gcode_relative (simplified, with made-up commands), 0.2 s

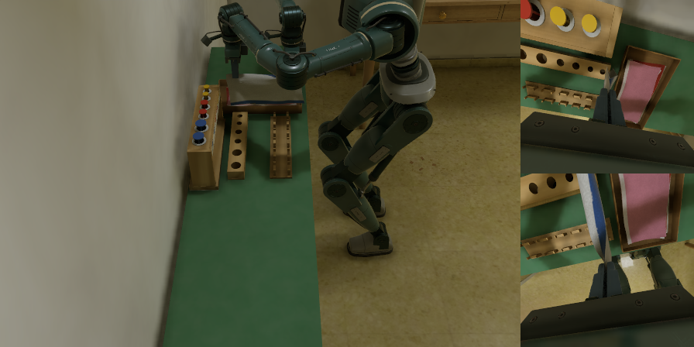R 323 137 190, 0 0 -100, 0 -100 0, 3. L 507 132 199, 1 1 -100, -1 -100 -1, 2. Base. Camera 349 1636 1195, 5 -72 -69, -100 -2 -4

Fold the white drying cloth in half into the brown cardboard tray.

T1 G91 G1 X0.0 Y0.0 Z0.0 A0.0 B0.0 C0.0 S0.6
T2 G91 G1 X0.0 Y0.0 Z0.0 A0.0 B0.0 C0.0 S2.4
M100 (base) 0.0 -6.3 0.0
